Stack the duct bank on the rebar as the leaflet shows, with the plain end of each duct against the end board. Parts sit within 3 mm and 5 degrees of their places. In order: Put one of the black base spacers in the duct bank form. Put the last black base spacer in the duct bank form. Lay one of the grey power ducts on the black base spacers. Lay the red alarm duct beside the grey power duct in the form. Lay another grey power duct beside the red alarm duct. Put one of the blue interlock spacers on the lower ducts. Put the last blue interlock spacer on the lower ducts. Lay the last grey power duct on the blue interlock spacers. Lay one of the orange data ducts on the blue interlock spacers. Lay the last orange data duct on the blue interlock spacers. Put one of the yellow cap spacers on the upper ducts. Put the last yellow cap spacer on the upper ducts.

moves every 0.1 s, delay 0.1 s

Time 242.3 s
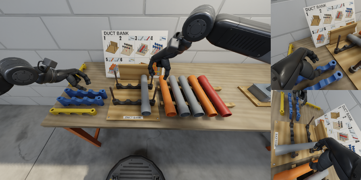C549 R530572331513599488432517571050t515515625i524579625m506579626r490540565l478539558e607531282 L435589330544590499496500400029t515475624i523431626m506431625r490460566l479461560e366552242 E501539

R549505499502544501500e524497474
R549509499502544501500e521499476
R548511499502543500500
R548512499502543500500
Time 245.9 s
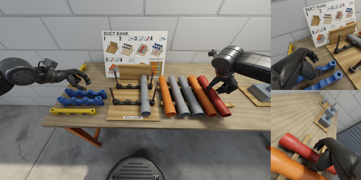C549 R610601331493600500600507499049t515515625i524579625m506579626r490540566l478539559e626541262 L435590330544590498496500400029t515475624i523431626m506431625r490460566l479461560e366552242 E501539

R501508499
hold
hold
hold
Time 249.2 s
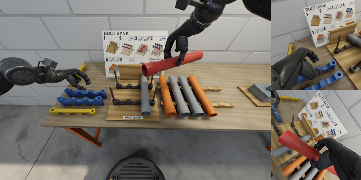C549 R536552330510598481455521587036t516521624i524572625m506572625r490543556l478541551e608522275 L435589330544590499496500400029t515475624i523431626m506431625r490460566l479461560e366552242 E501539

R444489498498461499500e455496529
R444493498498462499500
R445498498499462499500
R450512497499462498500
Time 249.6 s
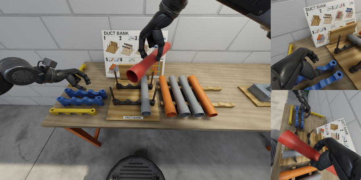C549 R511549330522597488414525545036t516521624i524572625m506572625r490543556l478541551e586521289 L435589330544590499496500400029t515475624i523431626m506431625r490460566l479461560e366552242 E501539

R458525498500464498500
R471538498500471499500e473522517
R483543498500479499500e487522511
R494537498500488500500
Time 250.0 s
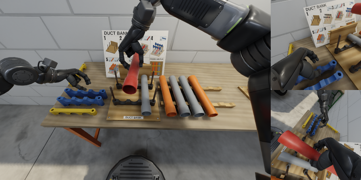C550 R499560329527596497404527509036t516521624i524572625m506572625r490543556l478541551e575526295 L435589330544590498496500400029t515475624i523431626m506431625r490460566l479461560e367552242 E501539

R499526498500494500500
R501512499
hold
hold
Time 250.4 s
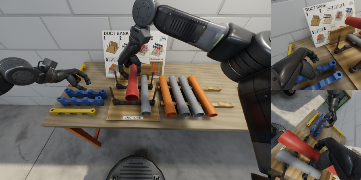C549 R497570329528596499404528501036t516521624i524572625m506572625r490543556l478541551e574532297 L435589330544590498496500400029t515475624i523431626m506431625r490460566l479461560e366552242 E501539

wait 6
R502499499
hold
hold
R501498498
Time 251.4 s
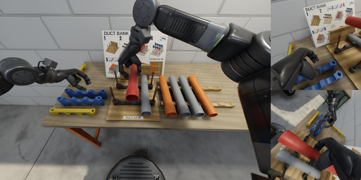C549 R498570330528596499404528501036t516521624i524572625m506572625r490543556l478541551e574533297 L435589330544590498496500400029t515475624i523431626m506431625r490460566l479461560e367552242 E501539

hold
hold
R502509499
R502522498
R502536498500499500500
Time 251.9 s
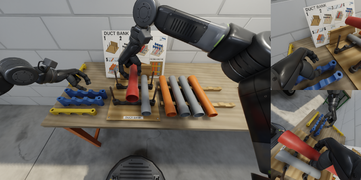C549 R498572329528596499404528501036t516521624i524572625m506572625r490543556l478541551e576535298 L435589330544590499496500400029t515475624i523431626m506431625r490460566l479461560e367552242 E501539

R501542499e505519503
R501545499
R501544499
R501538499
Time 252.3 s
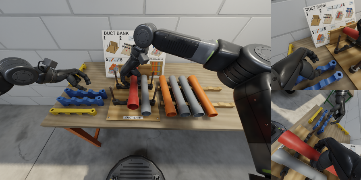C550 R498589329528596499404528500036t516521624i524572625m506572625r490543556l478541551e578543299 L435589330544590498496500400029t515475624i523431626m506431625r490460566l479461560e367552242 E501539

R501529499
R501520500
R501514501
R501507504t502532490i497483495m500484495
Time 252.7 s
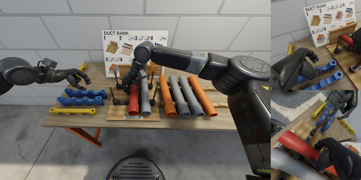C550 R498600329528596499404528500036t516521624i524572625m506572625r490543556l478541551e578548299 L435589330544590498496500400029t515475624i523431626m506431625r490460566l479461560e367552242 E501539

R500503505
hold
R501499501501500501500
hold
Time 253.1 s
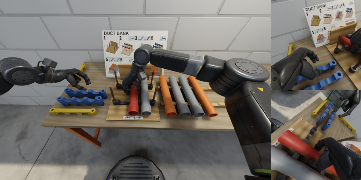C549 R498603331528596499404528500036t516521625i523572625m507572626r490543556l478541551e577550300 L435589330544590499496500400029t515475624i523431626m506431625r490460566l479461560e367552242 E501539

hold
hold
R501499499
hold
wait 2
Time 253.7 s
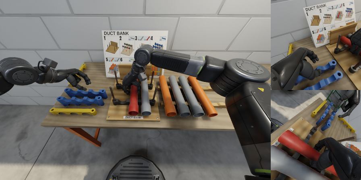C549 R498603331527596500404527500036t516521625i523572625m507572626r490543556l478541551e578550300 L435589330544590498496500400029t515475624i523431626m506431625r490460566l479461560e367552242 E501539

R501498501t501528492i499486497m499486496
R501499501500500499500t500512498i500494499m500494499
R501499501t500499500i500501500m500501500
R501497501t500499500
R501488501t500499500i499502500m500502500
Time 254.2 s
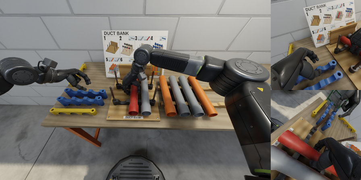C549 R498603331528596499404528500039t516519625i523573625m507573626r490543556l478541551e577550300 L435589330544590499496500400029t515475624i523431626m506431625r490460566l479461560e367552242 E501539

R502476500500500501500t499498500i499502500m500502500
R507460498502500503500t499496500i500504500m500504500
R515452498504500504500t499494500i500505500m500505500r500499502l501498503e518479492
R532458498507500506500t499496500i501503500r500498506l500498505e535483486
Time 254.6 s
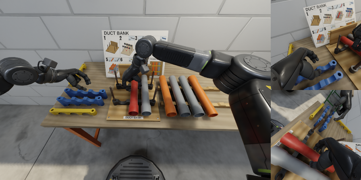C550 R500590331525597502403525501047t515516625i523577625m507577626r490543556l478541551e581544298 L435589330544590498496500400029t515475624i523431626m506431625r490460566l479461560e367552242 E501539

R547473498508500508500t500499500m499502499r500499504l500499504e551496479
R558491499509499510500m499500499r500497504l500500502e561510472
R560502499509499510500r500498504l501500502e561517466
R561508499509499510500e558521461
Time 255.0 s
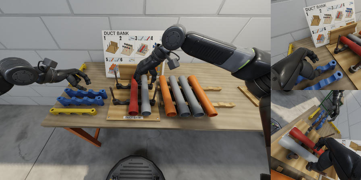C549 R517583332514598513401514503049t515514625i524579625m506579625r490540561l478540555e597544291 L435589330544590498496500400029t515475624i523431626m506431625r490460566l479461560e366552242 E501539

R560509498509499509500e553522457
R561509498509500509500r500500502l500500502e548521453
R560509499510500509500r500501501e542518450
R557508499509499509500r500501501l500500502e534515452
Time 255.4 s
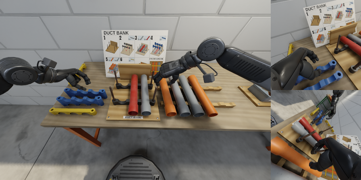C550 R541587332501597525400501503049t515515625i524579625m506579625r490539565l479539558e619552274 L435589330544590499496500400029t515475624i523431626m506431625r490460566l479461560e366552242 E501539

R554508499507499507500r500501501e526512458
R541506499504500505500e516507471
R527504500502500502500
R512501500
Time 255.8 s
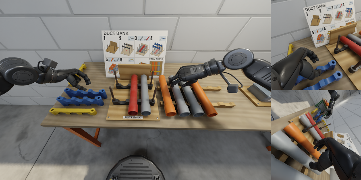C549 R559590333492594534400491502049t515515625i524579625m506579625r490540566l478539559e630557258 L434589330544590498496500400029t515475624i523431626m506431625r490460566l479461560e366552242 E501539

hold
hold
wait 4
R499499499
hold
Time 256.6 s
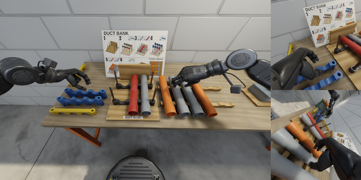C549 R561591333493594534400492502049t515515625i524579625m506579625r490540566l478539559e631557256 L435589330544590498496500400029t515475624i523431626m506431625r490460566l479461560e366552242 E501539

hold
hold
R500507499
R500515498501500500500
R501523498
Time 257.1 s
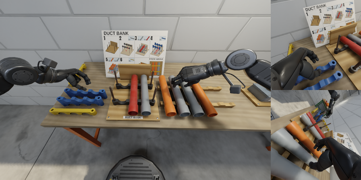C549 R561592333493594534400491502049t515515625i524579625m506579625r490540566l478539559e631558255 L435589330544590499496500400029t515475624i523431626m506431625r490460566l479461560e366552242 E501539

R501524498
R500521499
R500515499
R500508499
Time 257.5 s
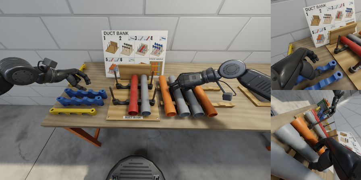C549 R561601332493594534400492502049t515515625i524579625m506579625r490540566l478539559e631560255 L435589330544590498496500400029t515475624i523431626m506431625r490460566l479461560e366552242 E501539

hold
R500500499
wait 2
Rt500505500i500495500m500495500
hold
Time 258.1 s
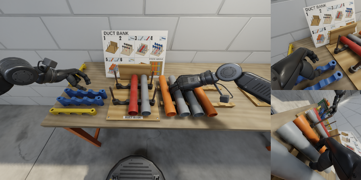C549 R561603332493594535400492502049t515515625i524579625m506579625r490540566l478539559e631561254 L435589330544590498496500400029t515475624i523431626m506431625r490460566l479461560e366552242 E501539

Rt500505500i500495500m500495500
Rt500505500i500495500m500495500
Rt500505500i500495500m500495500
Rt500505499i500497500m500498500
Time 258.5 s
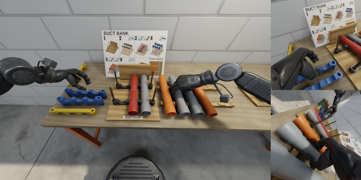C549 R561603332493594535400492502039t515519625i524573626m506573625r490540566l478539559e631561254 L435589330544590498496500400029t515475624i523431626m506431625r490460566l479461560e366552242 E501539

Rt501518496i499493498m500494498r500500498l501500498
R500497499t502529491i498487496m500489495r500500497
R500488499t503532490i498485496m500486495l501500497
R500476499t503532490i498483496m499484495r500500497
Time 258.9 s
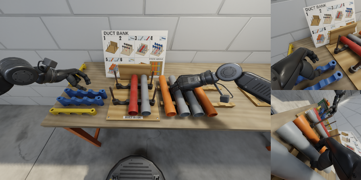C549 R561603332493594534400492502036t515522624i523572625m506572625r490540564l479540558e631561254 L435589330544590498496500400029t515475624i523431626m506431625r490460566l479461560e366552242 E501539

R500461499r500500497l500500498
R499449499500500499500r500500497l500500498e498483506
R496443499500500497500r500500497l500500498e494479513
R491442499500500496500e492478516
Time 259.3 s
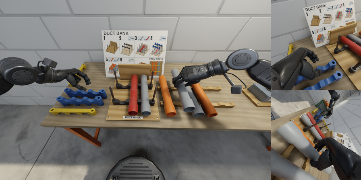C549 R560584332494594535400493502035t516522625i523572625m505571625r490540560l479540555e630555257 L435589330544590499496500400029t515475624i523431626m506431625r490460566l479461560e366552242 E501539

R481445499500500495500t502532489m500486495r500501497l500501498
R471451499500500495500
R459462500500500494500
R450473499500500494500r499501498l500501498
